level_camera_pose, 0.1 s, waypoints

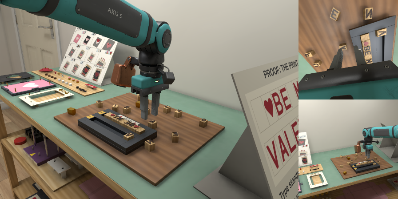R 11 283 602, 0 100 -1, -72 -1 -70, 33. Camera 351, 1 37 93, 100 -3 0
R503571401500600499428499430033

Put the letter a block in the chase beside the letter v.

R505573405500600500428500431033
